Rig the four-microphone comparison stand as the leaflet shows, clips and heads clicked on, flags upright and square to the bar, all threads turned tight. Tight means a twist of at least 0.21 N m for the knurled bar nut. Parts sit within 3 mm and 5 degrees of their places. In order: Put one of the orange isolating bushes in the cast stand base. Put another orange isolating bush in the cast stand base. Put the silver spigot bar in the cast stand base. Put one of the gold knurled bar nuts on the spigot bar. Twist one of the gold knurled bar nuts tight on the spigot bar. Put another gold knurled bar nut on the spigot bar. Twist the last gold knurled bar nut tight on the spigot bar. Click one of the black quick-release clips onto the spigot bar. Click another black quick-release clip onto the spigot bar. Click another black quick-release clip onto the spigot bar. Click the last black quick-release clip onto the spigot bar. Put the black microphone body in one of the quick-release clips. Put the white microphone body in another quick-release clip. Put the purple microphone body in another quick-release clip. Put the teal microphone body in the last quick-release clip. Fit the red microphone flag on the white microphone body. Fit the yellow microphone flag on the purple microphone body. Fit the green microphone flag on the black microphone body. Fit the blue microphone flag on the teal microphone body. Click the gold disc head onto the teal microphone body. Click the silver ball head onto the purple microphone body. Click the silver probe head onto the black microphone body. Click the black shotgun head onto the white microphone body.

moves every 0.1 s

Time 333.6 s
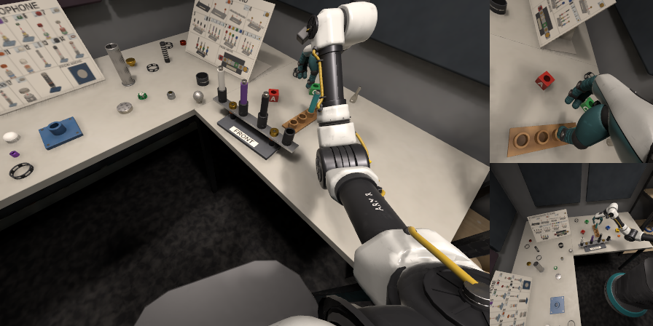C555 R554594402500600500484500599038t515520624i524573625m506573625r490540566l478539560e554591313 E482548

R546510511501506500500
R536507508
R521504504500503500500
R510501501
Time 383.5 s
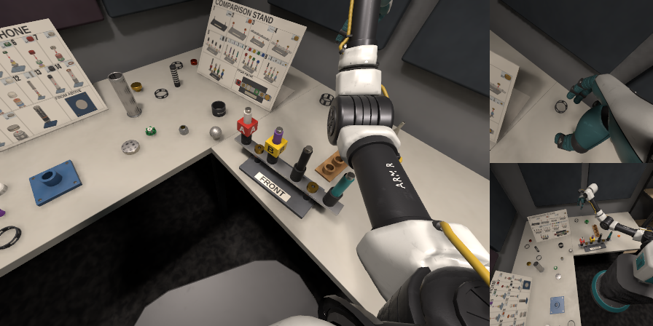C555 R572562405474596508557508582061t515509624i524585625m507585625r490540566l478539560e554566322 E482548

R538514493498487498500
R538511493500487495500
R537508495503487492500
R534504496505488489500
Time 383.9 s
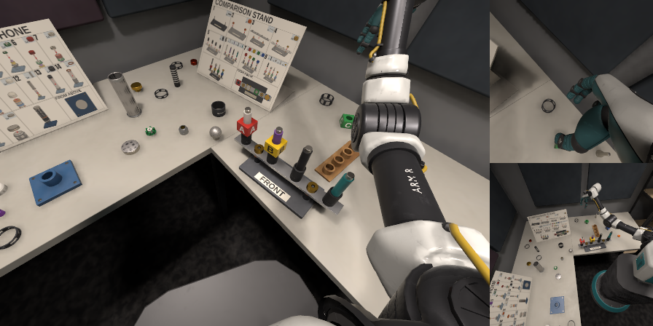C555 R587567403480598505542504590061t515509624i524585625m507585625r490540566l478539560e566568319 E482548

R530502498506490488500
R524499499507491486500
R521497500507492485500
R519495500507493485500
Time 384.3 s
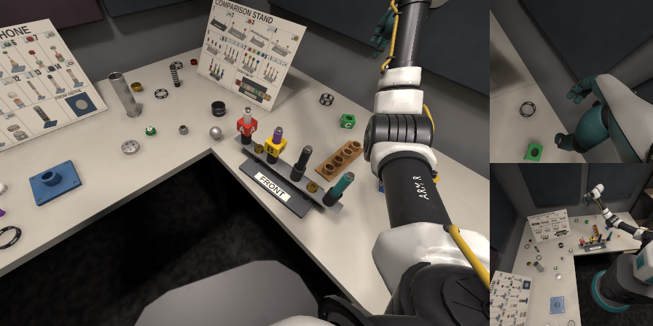C555 R597567404497599511531490595061t515509624i524585625m507585625r490540566l478539560e573571316 E482548

R518494500506493485500
R517493499506494485500
R516492499506494484500
R514491499506494484500
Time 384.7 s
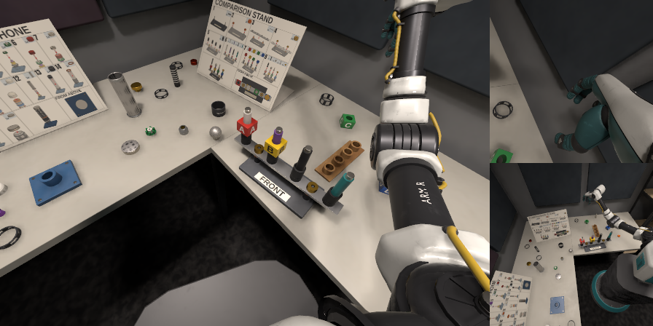C555 R605565404516597520519477596061t515509624i524585625m507585625r490540566l478539560e577574313 E482548

R513491500506495484500
R512490500506495484500
R511489499505496483500
R510489498505496483500
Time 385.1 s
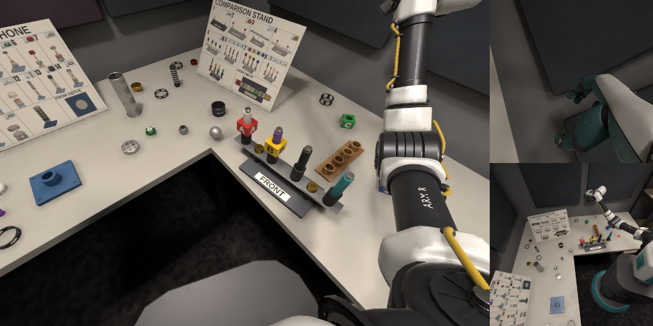C555 R610562405535589528507468594061t515509624i524585625m507585625r490540566l478539560e580577310 E482548

R508490499505496483500
R506495499504496484500
R504502499503496485500
R500517499500497490500
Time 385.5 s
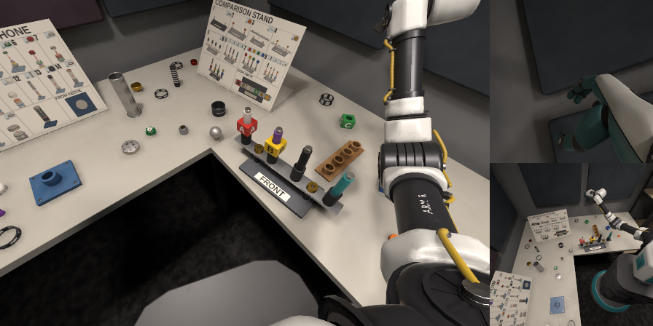C555 R614561405551579534495463593061t515509624i524585625m507585625r490540566l478539560e582581307 E482548

R497529499498497497500
R494537498495498503500
R492538497494498507500
R491539495493499509500
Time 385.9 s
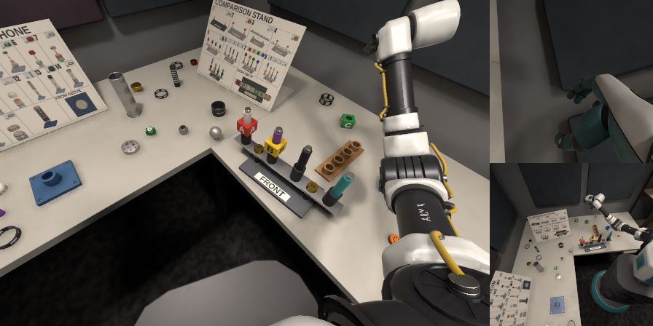C555 R611576405547583530493469595061t515509624i524585625m507585625r490540566l478539560e585586303 E482548

R491539494493500510500
R491539493492501510500
R491538492492501511500
R491538491492501512500
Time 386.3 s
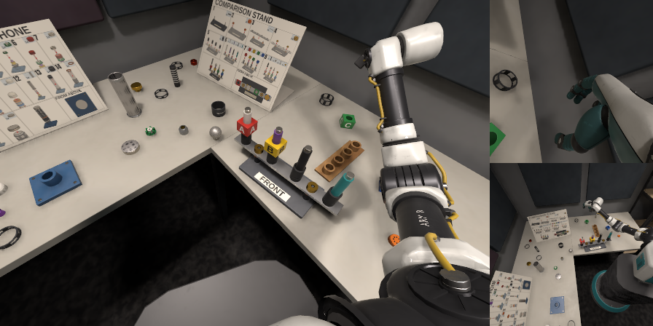C555 R608592402535591521498478598061t515509624i524585625m507585625r490540566l478539560e586590300 E482548

R492538490492502513500
R492536489492504514500
R491536488492505514500
R491535488492506515500
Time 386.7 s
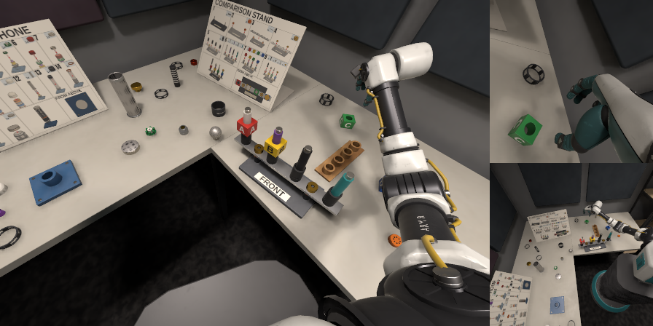C555 R604607398518598510506489599061t515509624i524585625m507585625r490540566l478539560e587592296 E482548

R492532488493507515500
R493527489494507514500
R494522490495506512500
R496513493496504508500
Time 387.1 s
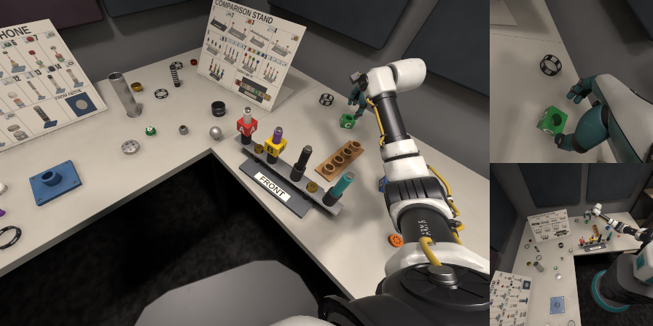C555 R601618394501600501516499599061t515509624i524585625m507585625r490540566l478539560e589594294 E482548

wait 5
R499497499
hold
R499497499
hold
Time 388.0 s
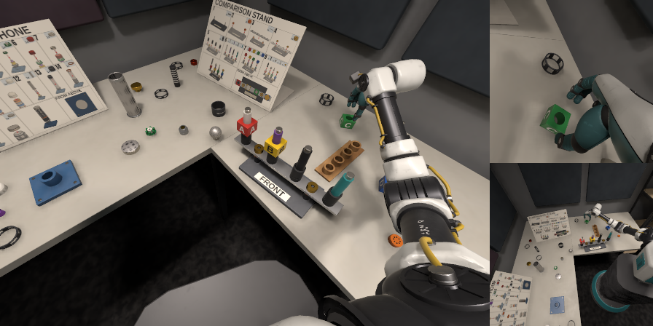C555 R601618394500600500516500599061t515509624i524585625m507585625r490540566l478539560e589594294 E482548

hold
R500505499
R500512499501500499500
R499518499
R499518499
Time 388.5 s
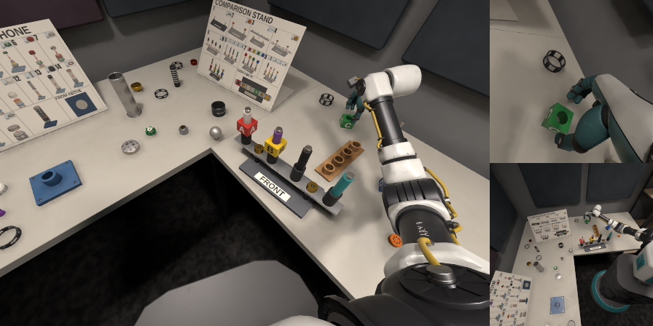C555 R601622394501600500516500599061t515509624i524585625m507585625r490540566l478539560e588596293 E482548

R499517499
R500514498
R500508498
hold
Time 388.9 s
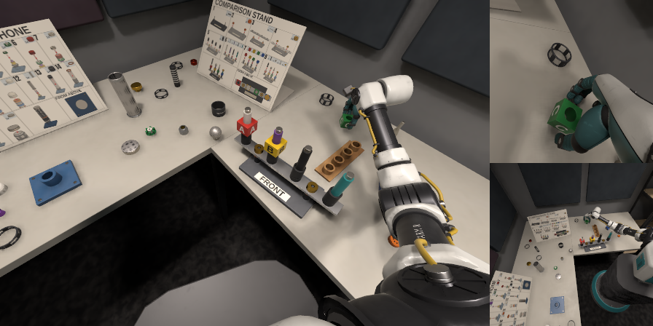C555 R601629394501600500516500599061t515509624i524585625m507585625r490540566l478539560e587598292 E482548

R499498499
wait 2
Rt500506500i500495500m500495500
hold
Ri500495500m500495500
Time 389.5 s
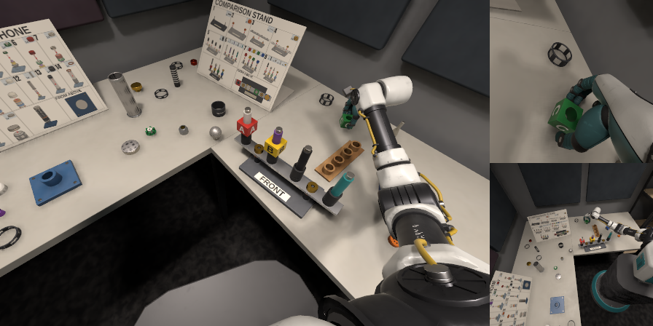C555 R601629394501600500516500599053t516513624i524581625m507581625r490540566l478539560e587598292 E482548

Rt499504500i500495500m500495500
Rt499504500i500495500m500495500
Ri500495500m500495500
Rt500504500i500495500m500495500
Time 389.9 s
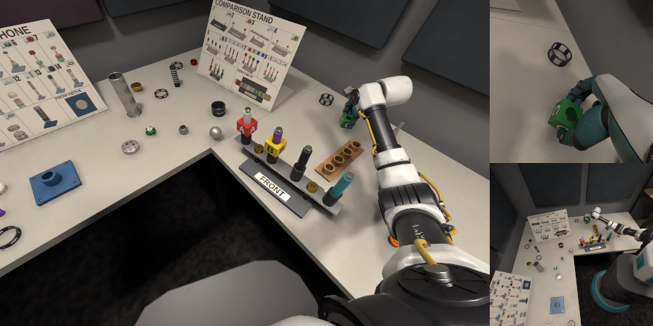C555 R601629394501600500516500599043t515517624i524575626m507575625r490540566l478539560e587598292 E482548

Ri500494500m500495500
Rt500504500i500494500m500494500
Ri499498499m500498499
Rt501513498i499496499m499496498r500501498l501500498
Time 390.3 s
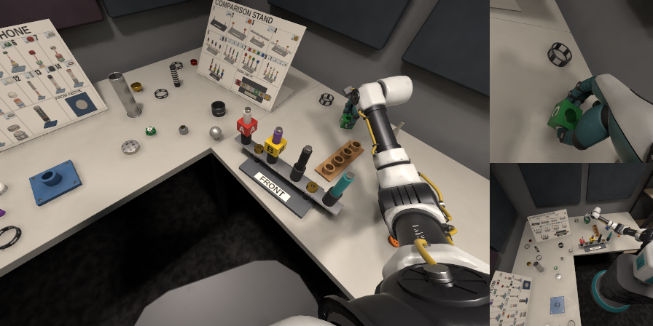C555 R601629394501600500516499599039t515517624i524571626m507572626r490540566l478539560e587598292 E482548

Rt502521496i499492498m499492497r500500497l501500497
R499497499t502522495i499490498m499491497
R499495499t502522495i499488498m500489497r500500497l501500497
R499488499r500500497
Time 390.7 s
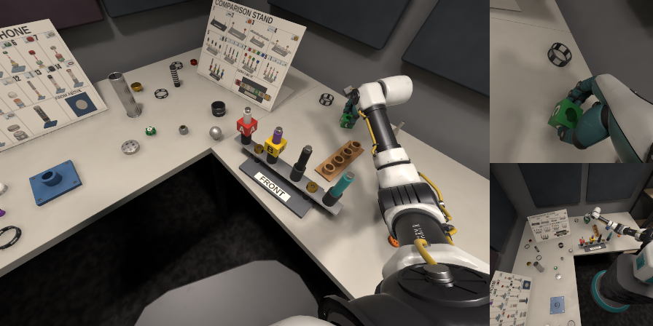C555 R601628395501600500516500599037t515520624i524572625m506572625r490540563l479539557e587598292 E482548

R500480498l501500498
R500469498r500500497l500500498
R499460498
R499449499r500501497l500500498
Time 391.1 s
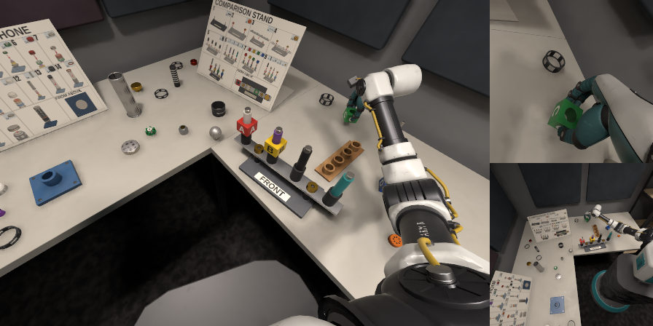C555 R601619394501600501517499599037t515520624i524571626m506572625r490540560l479539554e589595293 E482548

R499441499
R500437499r500501498l500501498
R499436498
R500435498
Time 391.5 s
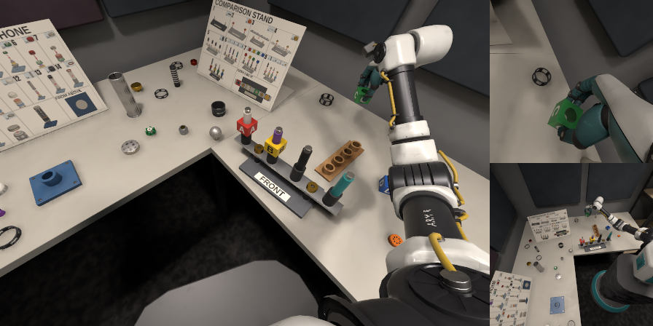C555 R601597395501600501517499599037t515520624i524571626m506572625r490541557l479540552e588586300 E482548

R499436498r499501499l500501499
R496437499500502500500
R490438500500505500500
R480443502500509500500t501522495r500502499l500501500
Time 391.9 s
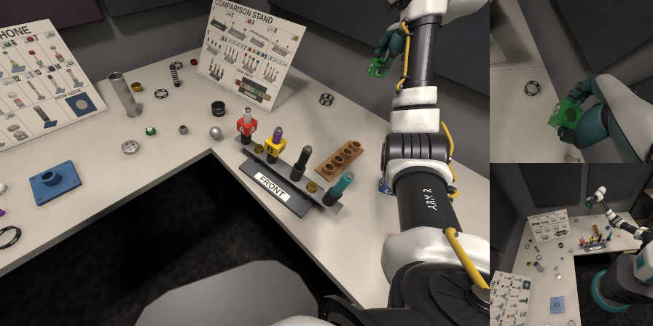C555 R600573395500600501519499598037t515520624i524571626m506572625r490542556l478541551e580575311 E482548

R469452503500514500500
R461464505500519500500
R458476506500521499500
R458487506499522499500
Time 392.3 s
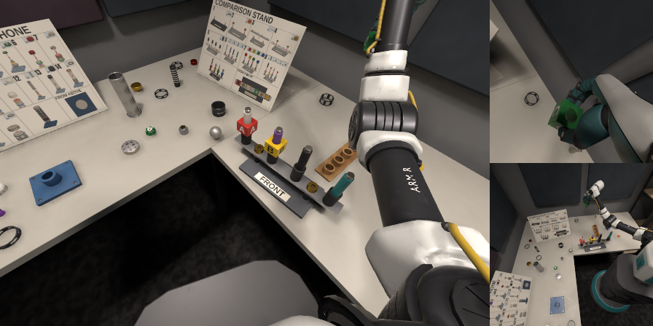C555 R587558397500600501540499592037t514520624i524571626m506572625r490543556l478542551e562567321 E482548

R458494506499521499500
R458498505500522500500
R458498505500521500500
R458501505500521500500
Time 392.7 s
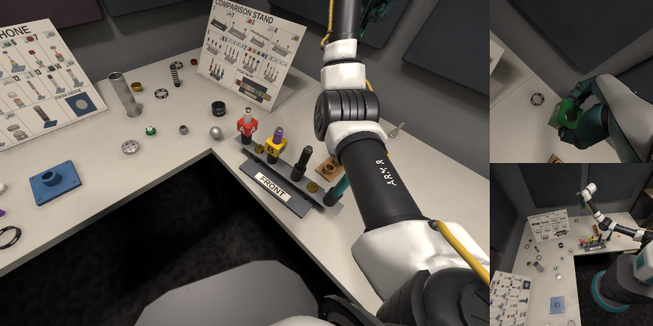C555 R571557399500600500564500576037t514520624i524571626m506572625r490543556l478542551e545564324 E482548

R458504506500521500500
R464512505500518500500
R477518503500512500500
R489519500500506500500
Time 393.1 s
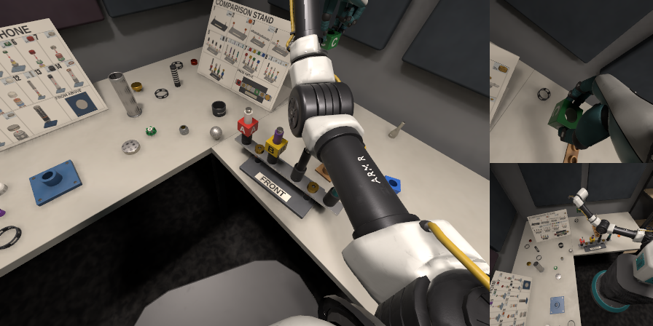C555 R558562402500600500580500559037t514520624i524571626m506572625r490543556l478542551e534562324 E482548

R497511499
hold
R499498498
hold
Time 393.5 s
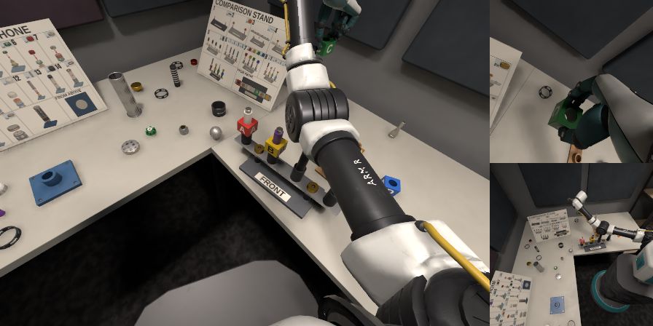C555 R557565402500600500582500558037t514520624i524571626m506572625r490543556l478542551e533564324 E482548

Rt503522495i498489497
B495501502
B485503505
B474505508
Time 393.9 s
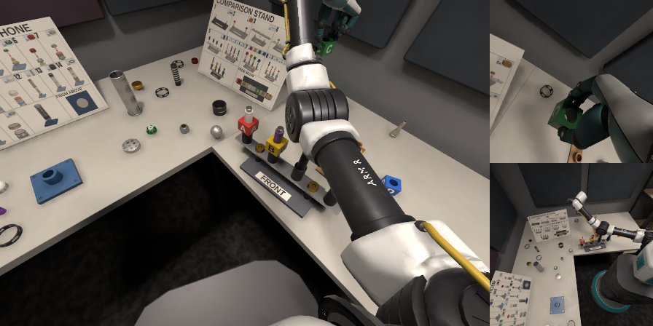C555 R557566401500600499581500558037t515520624i523571625m506571625r490543556l478542551e534564322 E482548

B463507511
B454509514
B445511518
B439512520
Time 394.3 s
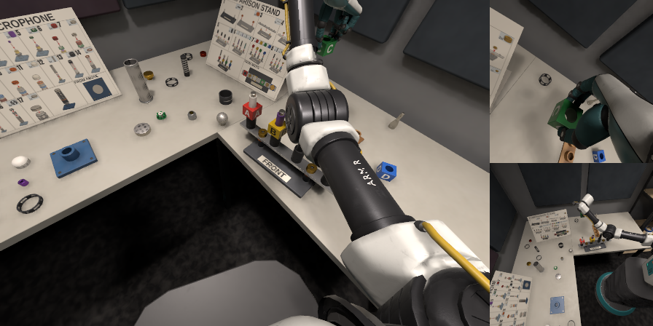C555 R558565401500600500581500558037t515520624i523571625m506571625r490543556l478542551e534565323 E482548

B434512521
B430513522
B430513522
B431513522
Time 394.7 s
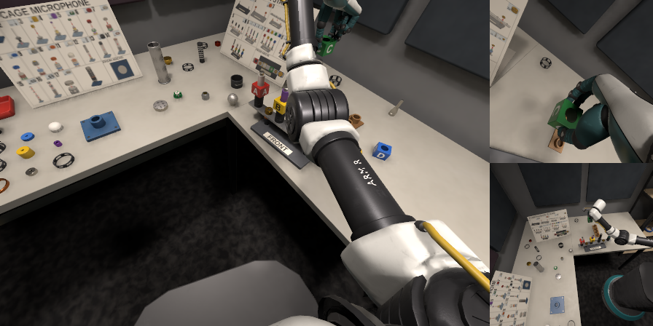C555 R558565402500600500581500558037t515520624i523571625m506571625r490543556l478542551e534565324 E482548

B434512521
B439511519
B445510517
B453509515
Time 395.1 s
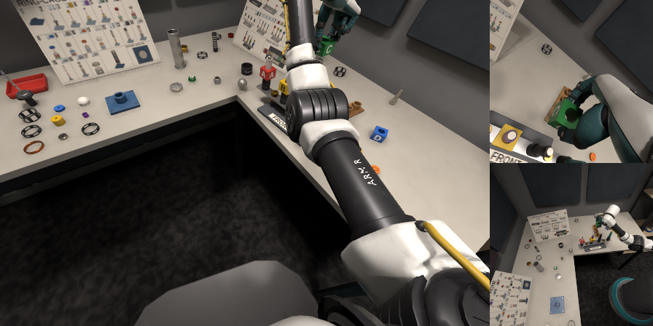C555 R558565402500600500581500558037t515520624i523571625m506571625r490543556l478542551e533564325 E482548

B461508513
B472506509
B483504505
hold
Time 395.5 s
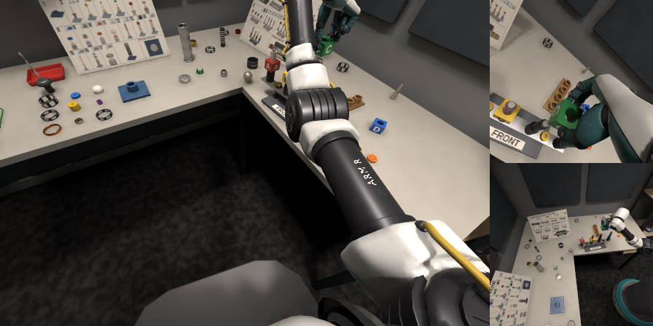C554 R557564403500600500581500558037t515520624i523571625m506571625r490543556l478542551e533564325 E482548

Rt501522494
hold
hold
hold
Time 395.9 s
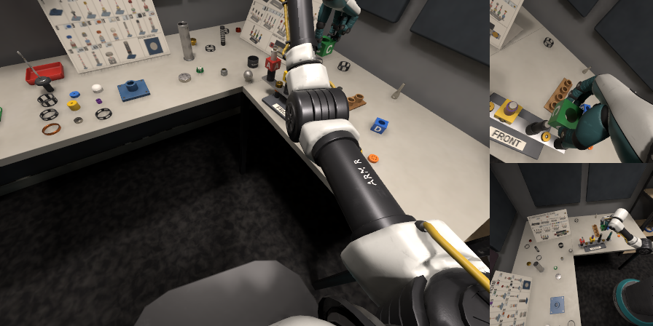C555 R558565402500600500581500558037t514520624i523571625m506571625r490543556l478542551e533564323 E482548

hold
hold
hold
hold
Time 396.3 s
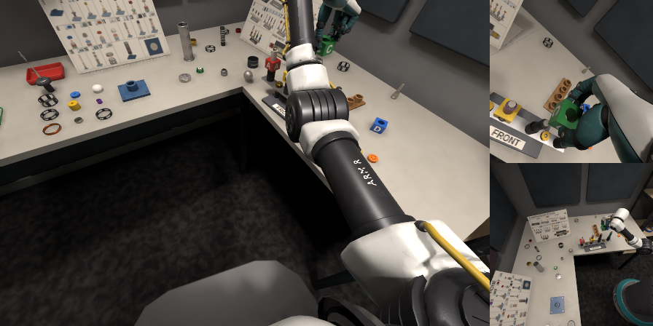C555 R557565402500600500581500558037t514520624i523571625m506571625r490543556l478542551e533564324 E482548

hold
hold
R498511498
R498525498
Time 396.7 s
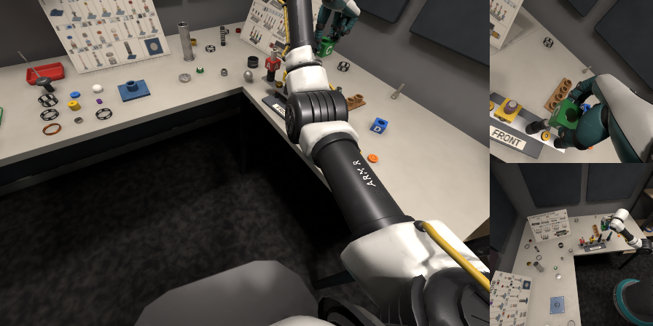C555 R557568402500600500581500558037t514520624i523571625m506571625r490543556l478542551e533565324 E482548

R497533499
R498527499
R498516499
hold
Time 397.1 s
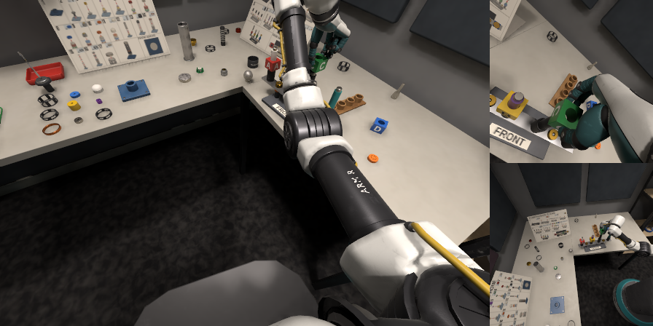C555 R557577402500600500581500558037t514520624i523571625m506571625r490543556l478542551e534574321 E482548

hold
hold
R499501499500499500500
R499503499
R500504499
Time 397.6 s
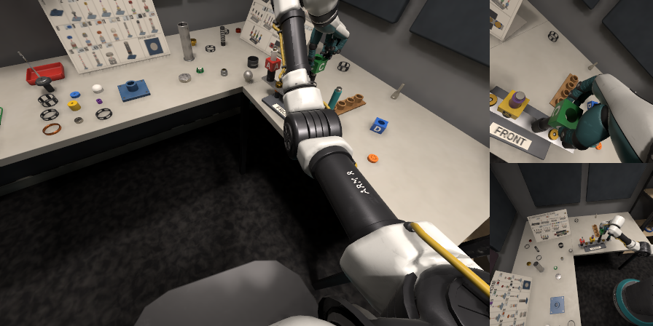C555 R557578402500600500581500559037t514520624i523571625m506571625r490543556l478542551e534575321 E482548

R500503499
R500503499
R499504498
R499507498
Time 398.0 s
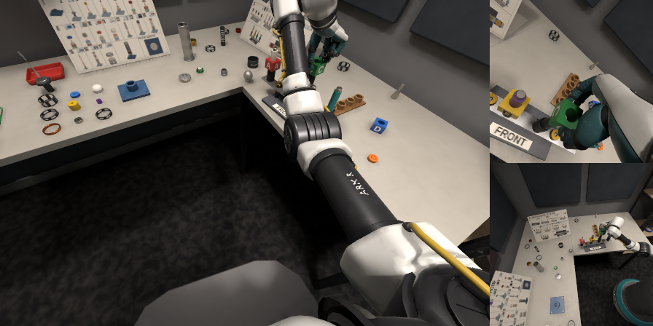C555 R557581402500600500581500559037t514520624i523571625m506571625r490543556l478542551e534576321 E482548

R499511498
R499516499
R500519499
R500523498
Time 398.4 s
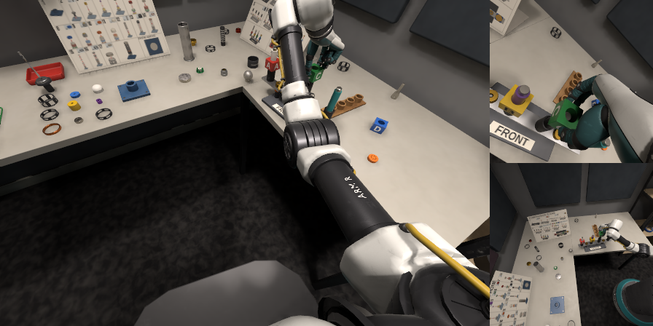C555 R557587402500600500581500559037t514520624i523571625m506571625r490543556l478542551e535580319 E482548

R500525498
R499523498
R499519499
R499513499
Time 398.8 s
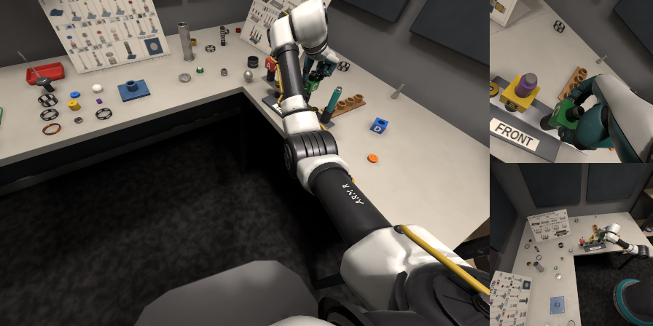C555 R557596402500600500581500559037t514520624i523571625m506571625r490543556l478542551e536586317 E482548

R499509499
R499505498
R499503498
hold
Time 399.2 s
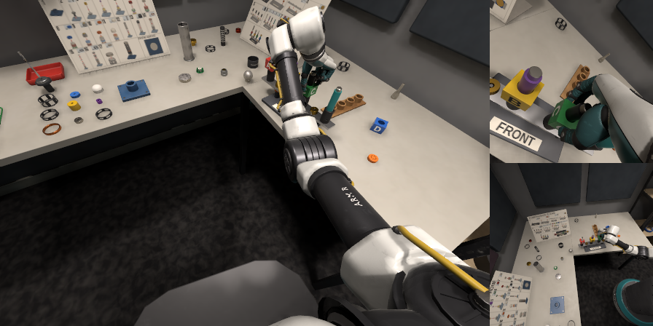C555 R557600402500600500581500559037t514520624i523571625m506571625r490543556l478542551e536588316 E482548

R500499499
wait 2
Rt501511498i500495499m500495499
Rt501500500i500500501m500499500
Rt500498500i500502500m500502500
Rt500496500i500504500m500504500
Rt500491500i500511499m500512500r500499502l500499501
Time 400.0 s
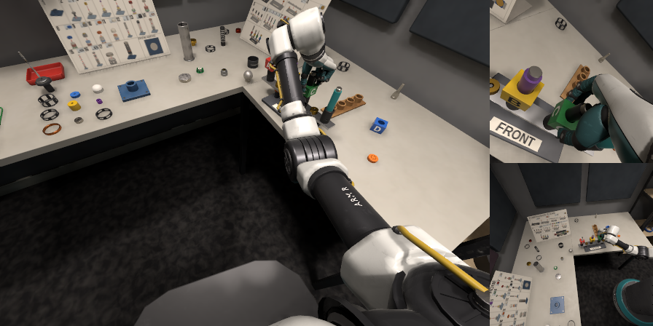C555 R557600402500600500581500559042t514517624i524573626m506574625r490543556l478542551e536588316 E482548

Rt500490500i500512500m500512500r500500504l500500503
Rt500494500i500508500m500508500r500499504l500499504
Rr500497504l501497504
Rr500497504l501498505
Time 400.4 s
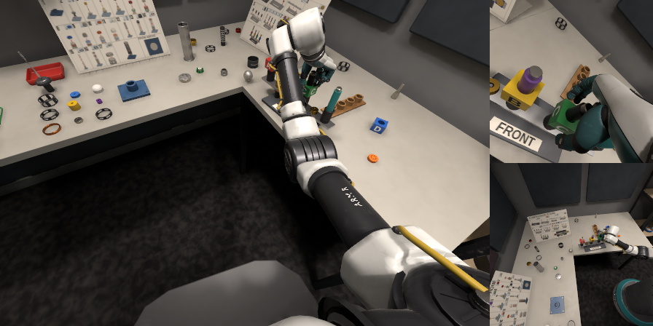C555 R557600402500600500581500559061t514509624i524584626m507584626r490542560l478540555e536588316 E482548

Rr500500503
Rr500501503
Rr500500502l500500502
R499492498r500500502
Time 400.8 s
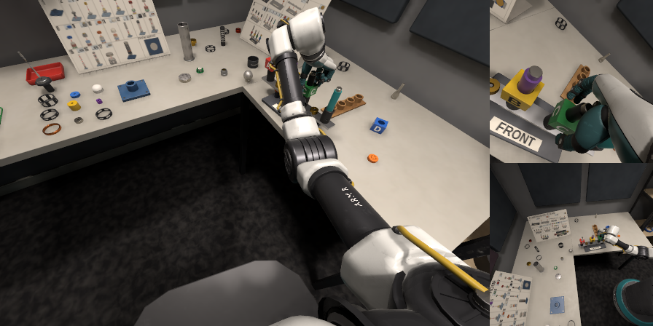C555 R557600402500600500581500559061t514509624i524584626m507584626r490541564l478539559e536588316 E482548

R499480498
R499468498r500500501
R499462498
R502463498500499499500
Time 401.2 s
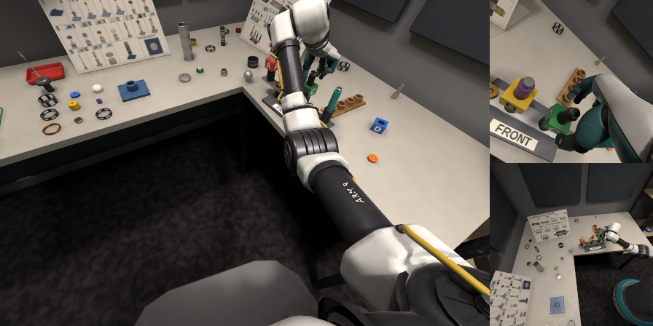C555 R557591402500600500581500559061t514509624i524584626m507584626r490541566l478539560e536583318 E482548

R507465497500498499500
R521473495500497500500
R538485492500495500500
R553496490500493500500
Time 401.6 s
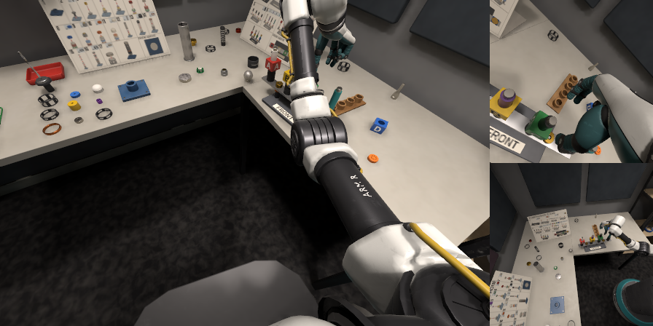C555 R564581401501600500579500562061t514509624i524584626m507584626r490541566l478539560e540579320 E482548

R560501488500492500500
R560500488500491500500
R559499488500491500500
R558499488500492500500
